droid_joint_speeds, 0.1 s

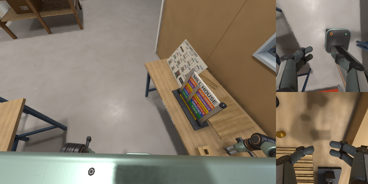R joints -28 55 70 67 -52 -134, 224 -613 87, 0 0 -100, -40 92 0, 36, tips 0 -27 130, 12 26 131, -12 26 131. L joints -52 4 139 1 -87 91, 151 251 200, 0 3 -100, -4 -100 -3, 49, tips 0 34 146, 12 -32 146, -12 -32 146. Torso joints 883. Base. Camera 121 0 902, 55 1 -83, 2 -100 0

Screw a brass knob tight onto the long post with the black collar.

[0.10, -0.29, -0.41, -0.04, 0.19, -0.39, 0.72, 0.000, 0.000, 0.000, 0.000, 0.000, 0.000, 0.000, 0.000, 0.000, 0.00, 0.01, 0.00, 0.01, 0.00, 0.01, 0.61, 0.000, 0.000, 0.000, 0.000, 0.000, 0.000, 0.000, 0.000, 0.000, 0.000, 0.000, 0.000, 0.00]
